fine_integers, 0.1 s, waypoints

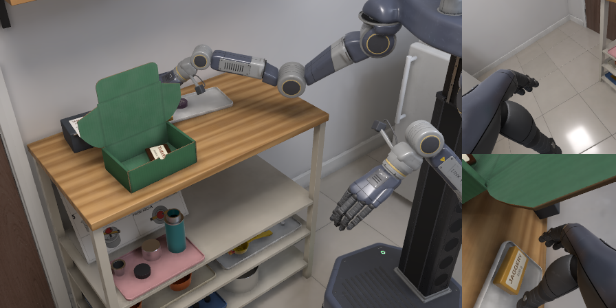R 673 -577 72, 10 -42 -90, 99 -2 12, 96, tips 15 -10 124, 21 103 125, 3 104 126, -12 105 121, -28 102 103. L 429 221 136, 7 -22 -97, -99 -15 -3, 96, tips 15 12 123, 21 -106 124, 4 -106 125, -13 -107 122, -28 -104 102. Base. Camera 1066 1001 994, -31 -75 -58, -92 40 -2
67264,-57666,7198,19769,18948,-3173,9600,1482,-1021,12363,2093,10336,12477,350,10391,12557,-1220,10461,12132,-2761,10239,10335,42948,22062,13615,22755,-19636,2906,9600,1504,1196,12309,2110,-10564,12424,399,-10618,12530,-1255,-10690,12154,-2815,-10436,10223,0,0,0

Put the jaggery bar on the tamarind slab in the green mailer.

67668,-57602,6797,19718,18902,-3127,9600,1493,-1023,12374,2088,10340,12475,355,10408,12555,-1247,10326,12122,-2780,10232,10363,42941,22150,13608,22754,-19639,2922,9600,1504,1196,12309,2110,-10564,12424,399,-10618,12530,-1255,-10690,12154,-2815,-10436,10223,15,40,8
